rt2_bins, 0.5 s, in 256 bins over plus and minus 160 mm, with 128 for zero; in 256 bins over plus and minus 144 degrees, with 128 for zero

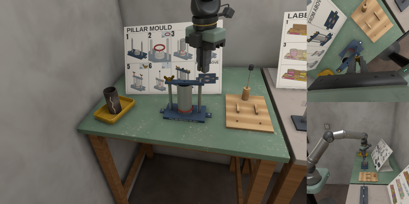R 571 252 192, -1 -1 -100, -63 -78 1, 12. Camera 8 213 460, 77 30 -57, 29 -95 -11

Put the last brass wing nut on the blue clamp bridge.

0 128 134 111 128 128 130 255
